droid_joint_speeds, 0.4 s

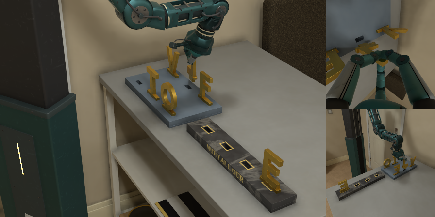R joints 36 27 65 10 -108 -60, 496 -158 160, 48 50 -72, 78 13 61, 4, tips 0 -5 152, 5 3 153, -17 10 151. Torso joints 833. Base. Camera -932 -859 895, 75 42 -51, 49 -87 -1

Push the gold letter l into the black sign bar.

[-0.08, -0.52, 0.80, 0.13, -0.04, 1.21, 0.71, 0.000, 0.000, 0.000, 0.000, 0.000, 0.000, 0.000, 0.000, 0.000, 0.000, 0.000, 0.000, 0.000]
